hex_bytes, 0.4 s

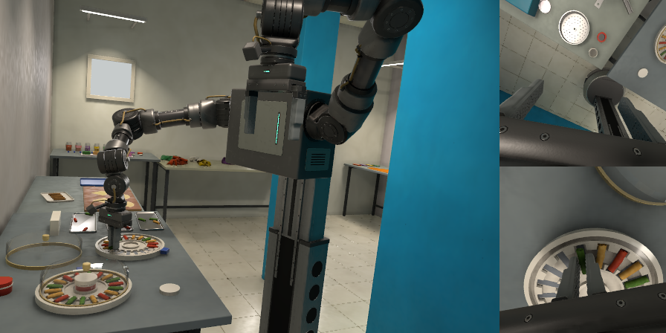R -418 472 1268, 0 100 0, -87 0 49, 11. L 42 23 740, 0 100 0, -66 0 75, 110. Base. Camera 509, 1 13 99, 100 -9 0

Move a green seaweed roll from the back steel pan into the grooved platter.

8067F886C8007FB7E6DD9800800800800800800000800800800
